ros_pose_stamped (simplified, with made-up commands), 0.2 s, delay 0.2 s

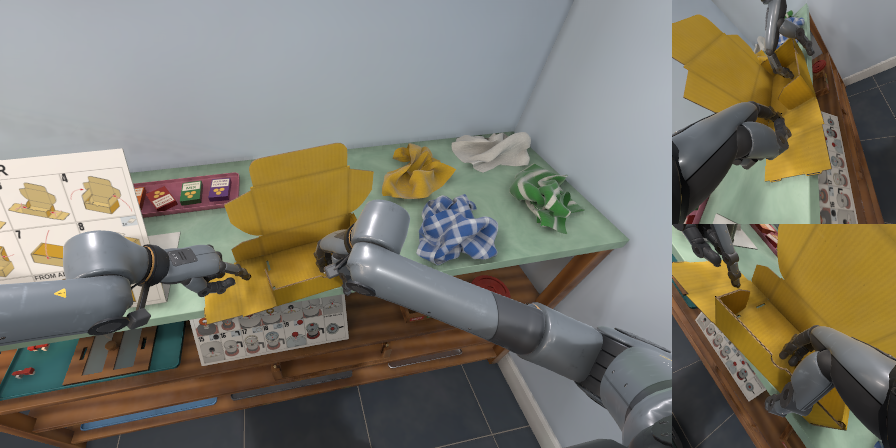R 487 -83 844, -13 0 -99, 92 38 -12, 60, tips 17 9 124, 27 85 125, 6 85 124, -16 86 121. L 497 157 851, 10 -1 -100, -47 88 -6, 0, tips 35 -77 94, 29 -109 121, 6 -40 65, -13 -38 59. Base. Camera 125 -14 1395, 67 -13 -73, -19 -98 0
right_pose: {position: {x: 0.4875, y: -0.0834, z: 0.8437}, orientation: {x: -0.553, y: -0.830, z: 0.035, w: 0.054}}
right_gripper: {position: 0.0598}
right_thumb: {thumb_x: 0.0169, thumb_y: 0.0085, thumb_z: 0.1237}
right_index: {index_x: 0.0270, index_y: 0.0851, index_z: 0.1248}
right_middle: {middle_x: 0.0056, middle_y: 0.0845, middle_z: 0.1244}
right_ring: {ring_x: -0.0161, ring_y: 0.0855, ring_z: 0.1207}
left_pose: {position: {x: 0.4969, y: 0.1572, z: 0.8512}, orientation: {x: -0.243, y: 0.969, z: -0.017, w: 0.047}}
left_gripper: {position: 0.0000}
left_thumb: {thumb_x: 0.0352, thumb_y: -0.0770, thumb_z: 0.0943}
left_index: {index_x: 0.0295, index_y: -0.1094, index_z: 0.1211}
left_middle: {middle_x: 0.0056, middle_y: -0.0404, middle_z: 0.0647}
left_ring: {ring_x: -0.0131, ring_y: -0.0380, ring_z: 0.0592}
base: {forward: 0.0000, left: 0.0000, turn_left: 0.000}

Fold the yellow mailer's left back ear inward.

right_pose: {position: {x: 0.4872, y: -0.0835, z: 0.8355}, orientation: {x: -0.552, y: -0.831, z: 0.043, w: 0.065}}
right_gripper: {position: 0.0667}
right_thumb: {thumb_x: 0.0170, thumb_y: 0.0086, thumb_z: 0.1237}
right_index: {index_x: 0.0273, index_y: 0.0843, index_z: 0.1253}
right_middle: {middle_x: 0.0056, middle_y: 0.0990, middle_z: 0.1264}
right_ring: {ring_x: -0.0162, ring_y: 0.0857, ring_z: 0.1208}
left_pose: {position: {x: 0.5326, y: 0.1887, z: 0.8604}, orientation: {x: -0.381, y: 0.919, z: 0.034, w: 0.090}}
left_thumb: {thumb_x: 0.0351, thumb_y: -0.0771, thumb_z: 0.0942}
left_index: {index_x: 0.0297, index_y: -0.1096, index_z: 0.1211}
left_ring: {ring_x: -0.0129, ring_y: -0.0380, ring_z: 0.0591}
